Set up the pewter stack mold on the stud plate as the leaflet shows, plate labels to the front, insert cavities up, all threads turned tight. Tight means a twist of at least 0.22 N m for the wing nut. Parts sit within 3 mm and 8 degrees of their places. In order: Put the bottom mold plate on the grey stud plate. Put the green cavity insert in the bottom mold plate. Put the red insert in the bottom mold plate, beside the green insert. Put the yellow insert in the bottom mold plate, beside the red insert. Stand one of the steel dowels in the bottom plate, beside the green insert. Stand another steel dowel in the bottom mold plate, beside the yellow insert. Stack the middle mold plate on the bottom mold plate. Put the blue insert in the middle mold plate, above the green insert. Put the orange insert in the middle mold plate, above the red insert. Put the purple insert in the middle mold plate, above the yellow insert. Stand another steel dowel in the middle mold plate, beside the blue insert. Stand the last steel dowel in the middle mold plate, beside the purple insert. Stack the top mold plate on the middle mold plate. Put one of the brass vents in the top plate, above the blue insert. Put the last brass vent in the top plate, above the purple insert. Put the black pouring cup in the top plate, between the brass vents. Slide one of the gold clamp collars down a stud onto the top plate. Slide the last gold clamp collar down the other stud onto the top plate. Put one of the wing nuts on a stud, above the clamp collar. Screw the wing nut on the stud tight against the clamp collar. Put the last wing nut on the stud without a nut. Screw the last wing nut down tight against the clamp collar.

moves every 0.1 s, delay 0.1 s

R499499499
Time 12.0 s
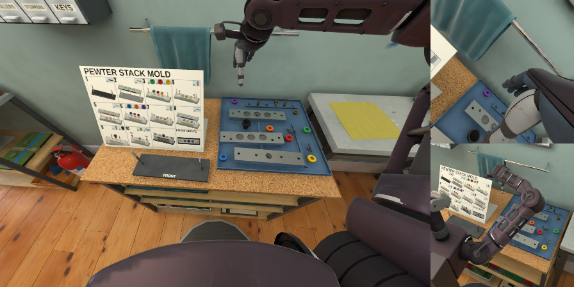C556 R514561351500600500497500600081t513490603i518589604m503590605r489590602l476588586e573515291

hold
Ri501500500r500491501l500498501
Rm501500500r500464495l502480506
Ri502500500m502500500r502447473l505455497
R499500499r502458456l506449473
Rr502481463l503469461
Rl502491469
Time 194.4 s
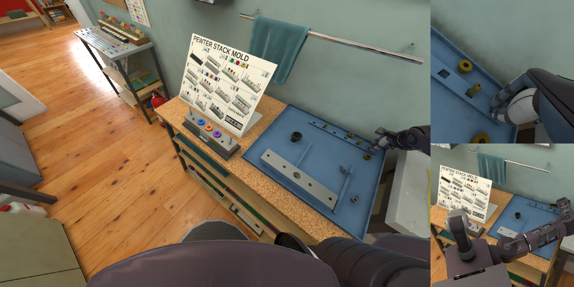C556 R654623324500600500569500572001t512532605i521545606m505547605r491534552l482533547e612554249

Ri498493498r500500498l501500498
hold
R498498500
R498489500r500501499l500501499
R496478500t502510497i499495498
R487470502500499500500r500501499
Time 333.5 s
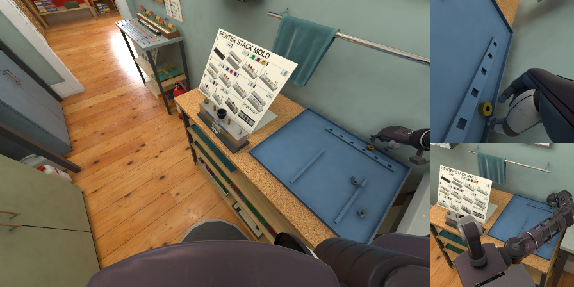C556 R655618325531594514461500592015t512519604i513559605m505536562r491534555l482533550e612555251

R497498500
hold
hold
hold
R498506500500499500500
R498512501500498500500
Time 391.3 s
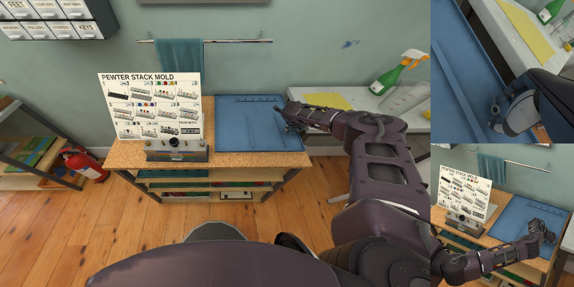C556 R591643363500600499590500543015t513520604i513559605m505537563r492534556l482532550e583567294

hold
hold
Rt500504500i500496500
hold
Rt500504500i500495500
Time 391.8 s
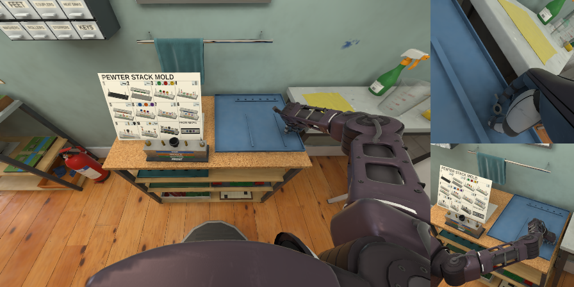C556 R591644363500600499590500543012t513522604i513558605m505537563r492534556l482532550e583567294

Rt500503500i500495500
Rt500503500i500495500
Ri500494500
Rt500503501i501494500
Rt500501500i500498499
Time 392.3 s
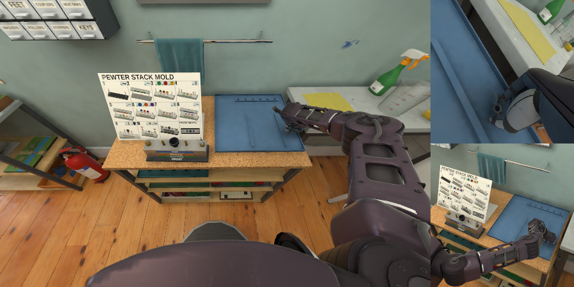C556 R591644363500600499590500543006t513526604i513552606m505537563r492534556l482532550e583567294

Rt500504499i501494498m500500499r500500499l500500499
Rt500508497i501490496m500500497r500500497l500500498
Rt501512496i502487496
Ri502488496m500500497r500500497l501500498
Rm500500497l501500498
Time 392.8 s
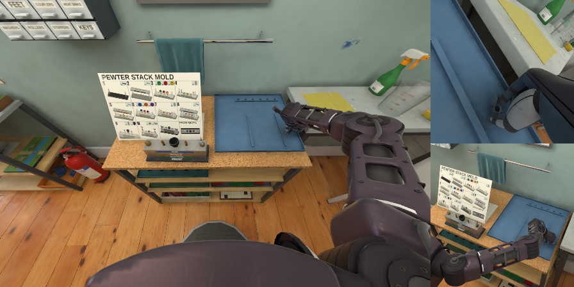C556 R591644363500600499590500543004t512527604i513550605m505537560r492534553l482532548e583567294

Rr499500498
Rm500500497r499500498l500500498
hold
Rm500500498r500500498l500500498
R499498499m500500498r500501498
R499493499
R499487500m500500498r500501498l500501499
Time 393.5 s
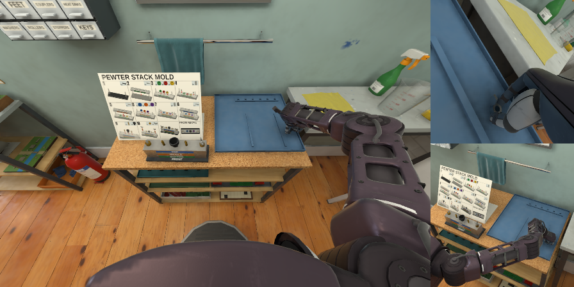C556 R591644363500600499590500543004t513527604i513550605m505538555r492534549l482533545e583567294

R499482499
R499481499
R499487499
R500494499
Rt502512496m500500499r500501499l500501499
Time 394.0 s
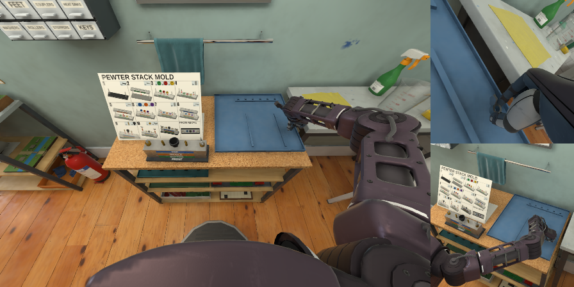C556 R591637363500600499590500543004t513527604i513550605m505538554r492535548l482534544e585563293

hold
hold
B500502499
B498508496
R498499499 B496516491
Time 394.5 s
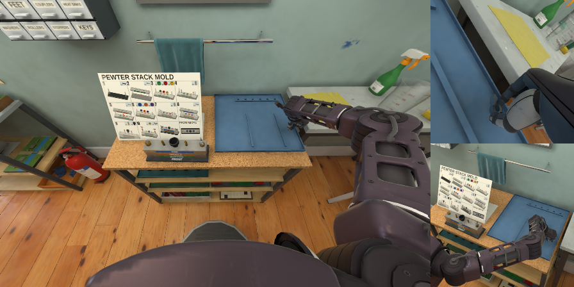C556 R591637363500600499590500543004t513527604i513550605m505538553r492536547l482534543e585563293

B494524486
B493532481
B491539476
B490546472
B488552469
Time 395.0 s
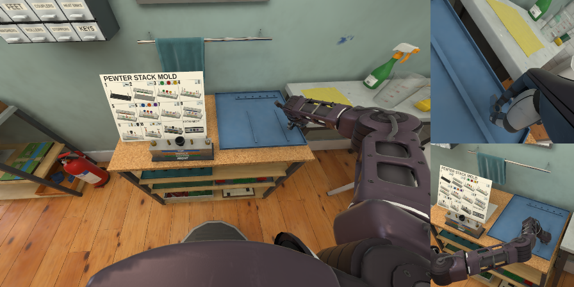C556 R590637363500600499590500543004t513527604i513550605m505538553r492536547l482534543e585563293

B487557466
B487560464
B487564461
B486567460
B485569459
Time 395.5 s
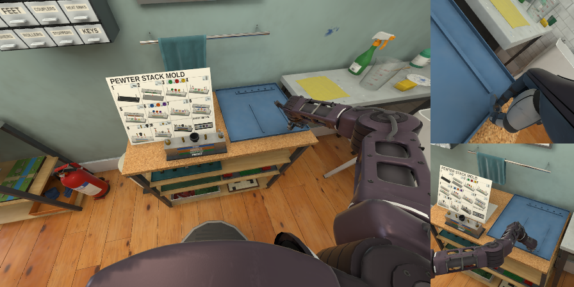C556 R590637363500600499590500543004t513527604i513550605m505538553r492536547l482534543e585563293

B485568459
B486567459
B486566460
B487563463
B488559465
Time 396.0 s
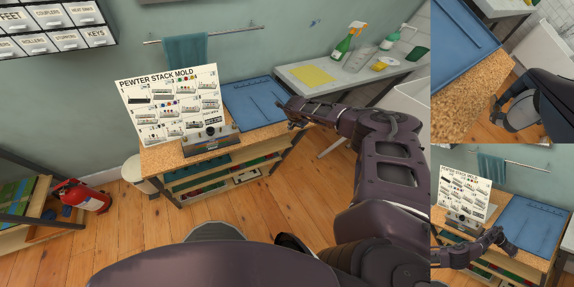C556 R591637363500600499590500543004t513527604i513550605m505538553r492536547l482534543e585563293

B488555467
B489549470
B490543474
B492536478
B493528483
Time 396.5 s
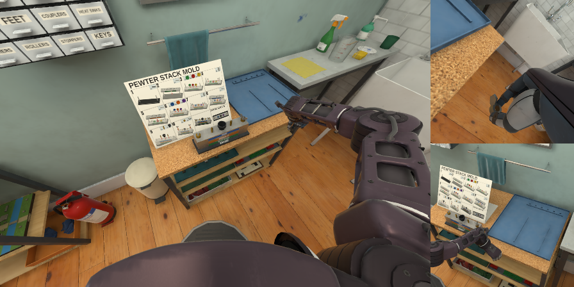C556 R591637363500600499590500543004t513527604i513550605m505538553r492536547l482534543e586563293

B495520488
B497512493
hold
hold
hold
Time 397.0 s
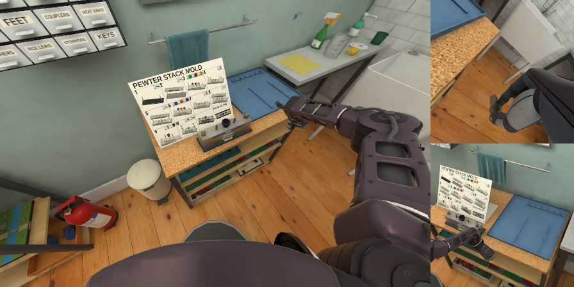C556 R591636363500600499590500543004t513527604i513550605m505538553r492536547l482534543e586563293

hold
hold
R491495498500496500500
R484492496500492500500
R475488495500488500500
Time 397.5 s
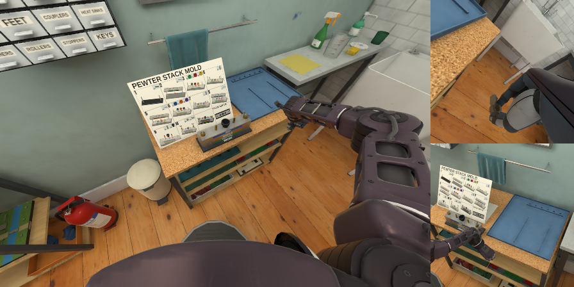C556 R590636363500600499589500545004t513527604i513550605m505538553r492536547l482534543e586563293

R467484494500484500500
R462482493500482500500
R460483493500481500500
R460483493500480501500e502488500
R460484493500480501500
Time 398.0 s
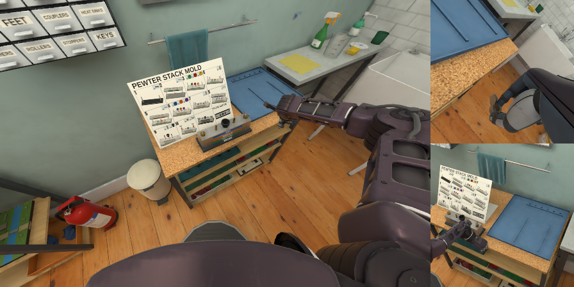C556 R573629361500600499574500568004t513527604i513550605m505538553r492536547l482534543e589558291

R461484493500481500500
R461484493500481500500
R460485493500480501500
R460486493500481501500
R461486493500481500500e494490505
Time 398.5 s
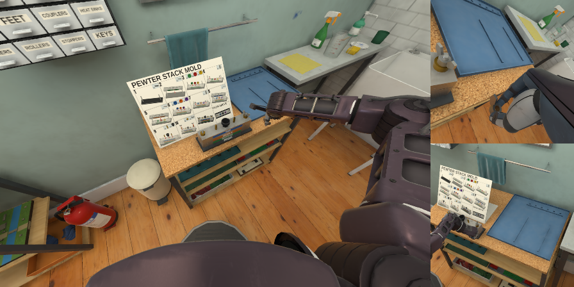C556 R553620357500600500545500589004t513527604i513550605m505538553r492536547l482534543e588553291

R460487493500481500500
R460488493500480500500
R460488494500480501500
R461488494500481501500
R460490493500481500500e489493508
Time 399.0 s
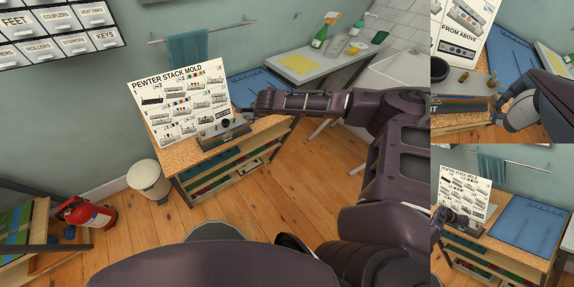C556 R533614355500600500512500599004t513527604i513550605m505538553r492536547l482534543e585550295

R460492493500481500500e487493509
R460495493500480500500e485495510
R461498493500480500500e485499510
R461501493500481501500e484501510
R461503493500481501500e480501511
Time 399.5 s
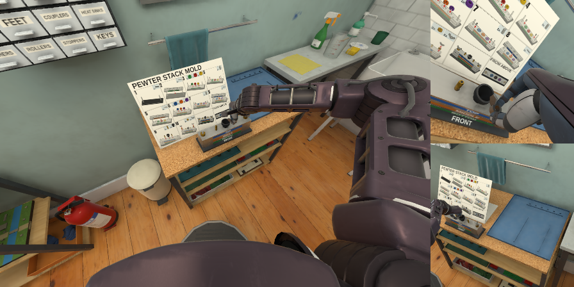C556 R513612351500600500477500597004t513527604i513550605m505538553r492536547l482534543e577548300

R461504493500481500500
R461504493500481500500
R461504493500481500500
R464506494500483501500
R470507494500485501500
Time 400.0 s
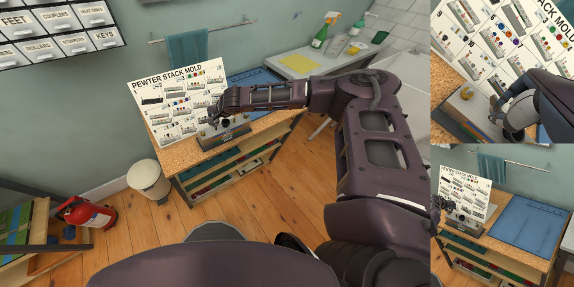C556 R493613348500600500446500584004t513527604i513550605m505538553r492536547l482534543e566548305

R478509495501489500500e486503505
R485509497501493500500
R492505498500496500500
R497502499
hold
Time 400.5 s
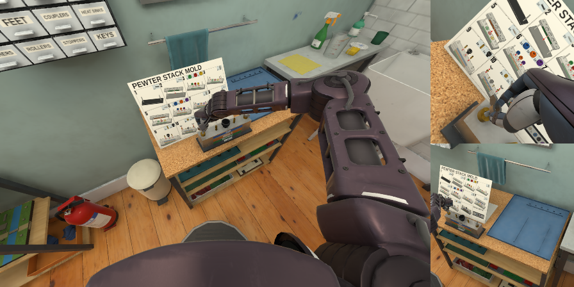C556 R483618347500600500432500573004t513527604i513550605m505538553r492536547l482534543e559551308

hold
hold
R500500499
R501501499
R500503499
R499504499
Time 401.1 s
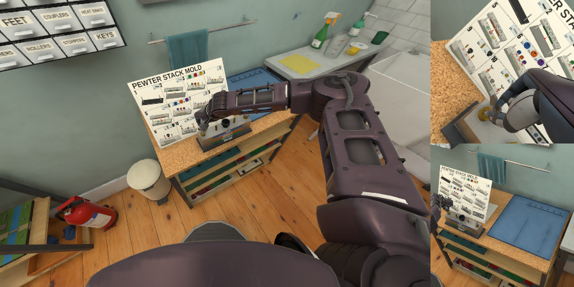C556 R484618347500600500432500573004t513527604i513550605m505538553r492536547l482534543e559551308

R499505499
R499505499
R499505499
R499505499
R499505499
